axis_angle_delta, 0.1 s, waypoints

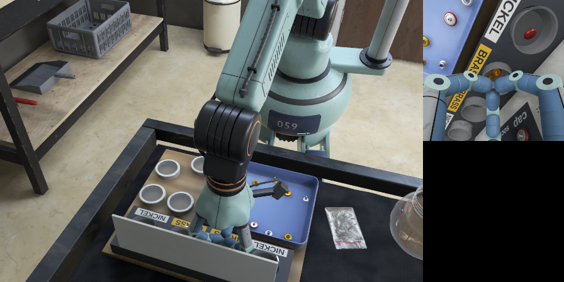R 559 -131 60, 1 0 -100, 99 -17 1, 5, tips 0 -11 131, 9 5 131, -9 4 131. Base. Camera 982 -84 668, -74 -12 -66, -16 99 0

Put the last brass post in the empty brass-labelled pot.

position: -10.6 5.1 0.2; rotation: 0.02 0.03 -1.00 10.9; gripper: 1.2; thumb: 0.0 -0.4 0.1; index: 0.3 0.2 0.2; middle: -0.3 0.3 0.2
base: 0.0 0.1 0.0
